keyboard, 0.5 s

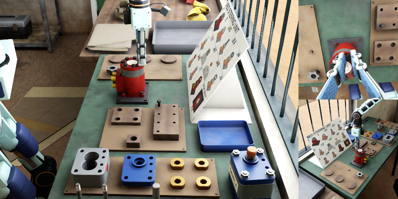R -39 559 1143, 0 100 0, 15 0 -99, 14. Base. Camera 1527, -1 53 85, 100 2 0

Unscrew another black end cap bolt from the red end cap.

> a5 w4 q64 x6
